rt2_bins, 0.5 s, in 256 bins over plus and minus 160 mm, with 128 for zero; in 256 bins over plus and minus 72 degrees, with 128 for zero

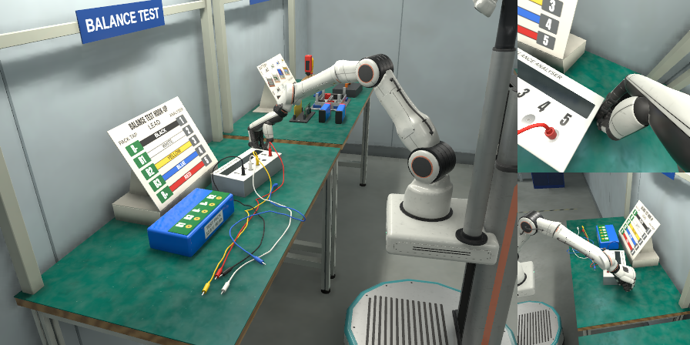R 719 -277 37, 0 26 -96, 99 -16 -4, 0, tips 18 53 175, 30 67 176, 6 72 177, -18 74 173, -39 76 155. Base. Camera 229 1412 756, 26 -87 -42, -96 -26 -5

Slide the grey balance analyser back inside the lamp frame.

0 144 137 128 128 128 134 254 128 128 128 128 128 128 128 128 128 128 128 128 128 128 128 128 128 128
